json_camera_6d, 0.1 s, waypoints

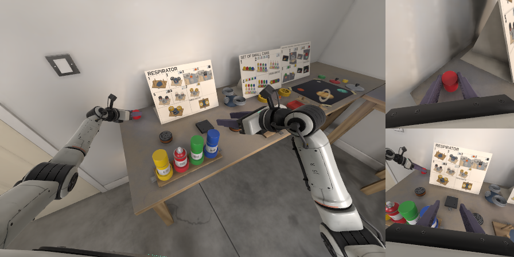R 139 -40 527, -46 -8 89, 83 -40 39, 64. L -357 -98 808, 22 -15 96, 97 18 -19, 48. Base. Head 6 45. Camera 532, 0 -71 -71
{"right": {"position": [0.139, -0.040, 0.527], "rotation": [-0.320, -0.915, -0.248, 0.830, -0.397, 0.393], "gripper": 0.064}, "left": {"position": [-0.357, -0.098, 0.808], "rotation": [0.142, -0.972, -0.188, 0.966, 0.178, -0.190], "gripper": 0.048}, "base": [0.000, 0.000, 0.000], "head": [0.102, 0.782]}

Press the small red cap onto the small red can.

{"right": {"position": [0.138, -0.040, 0.526], "rotation": [-0.309, -0.919, -0.244, 0.837, -0.385, 0.388], "gripper": 0.064}, "left": {"position": [-0.326, -0.100, 0.756], "rotation": [0.200, -0.959, -0.203, 0.934, 0.249, -0.256], "gripper": 0.045}, "base": [0.000, 0.000, 0.000], "head": [0.096, 0.773]}
